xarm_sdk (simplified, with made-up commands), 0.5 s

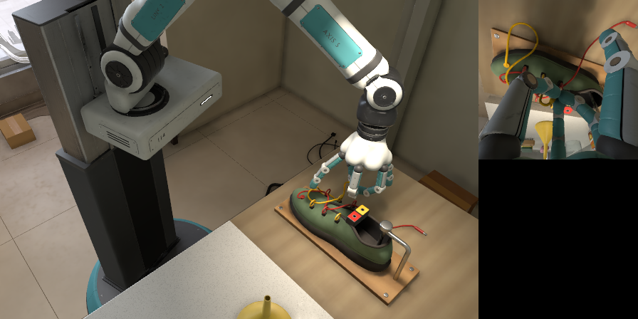R 612 85 129, 4 -15 -99, 63 -77 14, 2, tips 0 -8 134, 89 -28 145, 6 5 133, -6 9 134, -89 -29 145. Base. Camera 730 -590 825, -39 61 -69, 84 54 0
arm.set_servo_cartesian([612.1, 84.6, 129.3, 171.8, 3.6, 38.8])
arm.set_gripper_position(10)
arm.move_thumb(0.0, -8.4, 133.6)
arm.move_index(88.9, -28.5, 144.9)
arm.move_middle(5.8, 4.6, 133.5)
arm.move_ring(-6.1, 9.3, 134.4)
arm.move_little(-88.7, -29.0, 145.2)
base.move(0.0, 0.0, 0.0)

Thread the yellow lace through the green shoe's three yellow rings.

arm.set_servo_cartesian([613.5, 68.6, 137.4, 171.7, -4.3, 19.5])
arm.set_gripper_position(0)
arm.move_thumb(0.0, 0.6, 125.6)
arm.move_index(89.5, -29.2, 144.9)
arm.move_middle(-1.3, -1.4, 126.4)
arm.move_ring(-0.2, 0.2, 126.3)
arm.move_little(-88.7, -28.9, 145.3)
base.move(0.2, 0.0, 0.0)
